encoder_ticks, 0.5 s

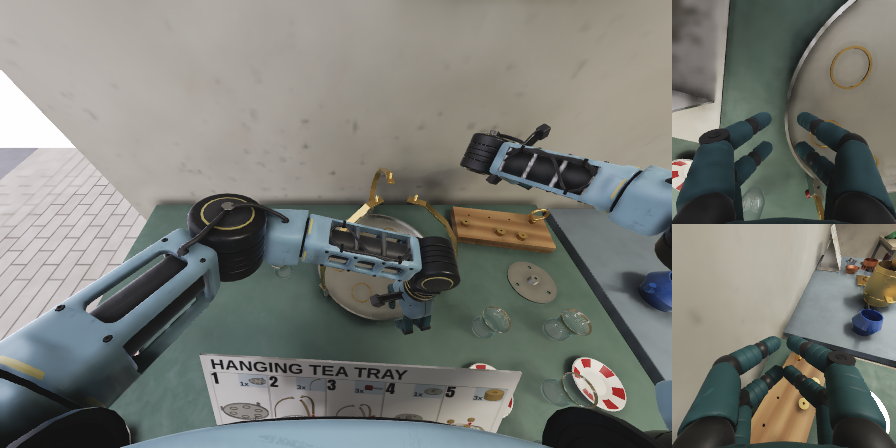R joints 90 48 -107 81 32 -93 -159, 604 -476 230, 31 -84 -45, -94 -34 0, 5, tips 19 -11 131, 19 11 131, -19 6 131, -19 -7 131. L joints 75 -14 -104 79 78 -78 -72, 317 -154 66, -1 1 -100, 98 21 -1, 26, tips 19 21 131, 19 -21 131, -19 -21 131, -19 21 131. Torso joints 682. Base. Head 0 52. Camera 129 -2 634, 61 0 -79, 0 -100 0
3072,2596,826,2972,2412,993,240,5,19,-11,131,19,11,131,-19,6,131,-19,-7,131,2905,1889,869,2946,2934,1161,1231,26,19,21,131,19,-21,131,-19,-21,131,-19,21,131,682,0,0,2048,2047,2641

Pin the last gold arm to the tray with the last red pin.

3072,2596,826,2971,2412,993,240,5,19,-11,131,19,11,131,-19,4,130,-19,-6,130,2899,1892,863,2946,2925,1171,1231,26,19,21,131,19,-21,131,-19,-21,131,-19,21,131,682,0,0,2048,2048,2641
